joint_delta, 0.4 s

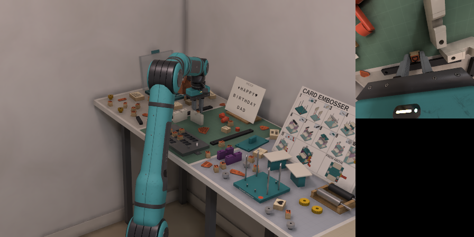R joints -18 18 91 0 70 -50, 789 241 823, 0 0 -100, -93 37 0, 27. Camera -1311 -1061 1904, 75 51 -41, 56 -83 0

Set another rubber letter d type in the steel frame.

R500501500500500500473
